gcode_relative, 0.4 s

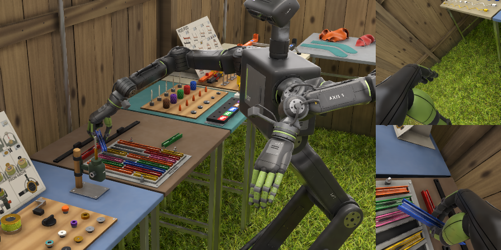R 587 -325 869, 1 -4 -100, 100 -1 1, 14, tips 15 32 124, 23 60 125, 6 61 125, -10 42 56, -22 41 51. L 290 528 1058, 0 0 -100, -76 -65 0, 96, tips 15 12 123, 21 -106 124, 4 -106 125, -13 -107 122, -28 -104 102. Base. Camera 834 1650 1753, -27 -88 -39, -96 28 1

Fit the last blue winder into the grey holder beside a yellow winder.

T1 G91 G1 X-43.5 Y13.7 Z-0.2 A-0.7 B-0.3 C16.1 S0.5
